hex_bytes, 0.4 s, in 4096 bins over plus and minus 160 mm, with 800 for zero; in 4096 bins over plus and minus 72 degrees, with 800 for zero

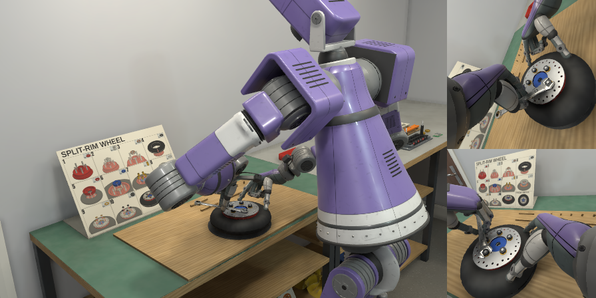R 67 646 1395, -47 76 -45, -70 0 71, 71, tips 15 -13 123, 15 103 124, 6 43 74, -10 40 66. L -28 619 1323, -26 96 4, -3 4 -100, 8, tips 15 -34 124, 23 -56 125, 6 -57 125, -10 -43 56. Base. Camera 709, -1 31 95, 100 5 0

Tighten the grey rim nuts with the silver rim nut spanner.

80080080080080080069C7F77C87EC8008008008008008008008008007FE7EA7FA80C80482AFFF8137F97F9800800800800800800800800800800800800
